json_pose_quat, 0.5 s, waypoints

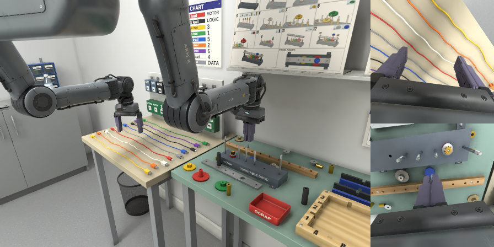R 435 -419 887, 1 1 -100, 48 88 1, 5. L 481 108 876, 0 0 -100, 0 100 0, 94. Base. Camera -409 -407 1261, 90 25 -35, 25 -97 -5
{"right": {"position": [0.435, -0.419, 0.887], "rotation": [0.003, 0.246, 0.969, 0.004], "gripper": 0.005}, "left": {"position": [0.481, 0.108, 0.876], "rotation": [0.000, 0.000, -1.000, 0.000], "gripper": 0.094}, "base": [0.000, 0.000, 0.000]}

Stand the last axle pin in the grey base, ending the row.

{"right": {"position": [0.356, -0.470, 0.882], "rotation": [0.003, 0.277, 0.961, 0.001], "gripper": 0.000}}
